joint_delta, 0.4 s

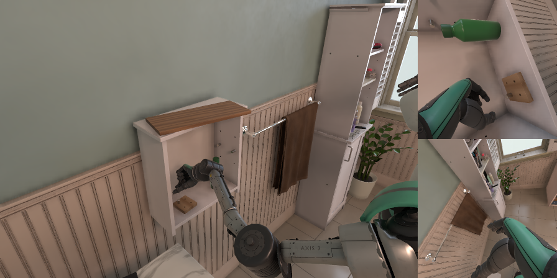R joints 88 142 -41 127 111 -78 105, 245 -481 431, 74 36 -57, 12 -90 -42, 96, tips 15 -12 123, 21 106 124, 4 106 125, -13 107 122, -28 104 102. L joints 61 28 -54 67 25 -52 -31, 722 238 88, 50 60 -63, -66 73 17, 13, tips 15 -28 124, 15 -68 126, 7 -44 74, -10 -40 66, -22 -39 59. Torso joints 325. Camera 46 685 704, 66 -60 -45, -68 -73 -2

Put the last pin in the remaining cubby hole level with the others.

L468517547484632566460499t500500500i499500500m500500499r500500499l500500500
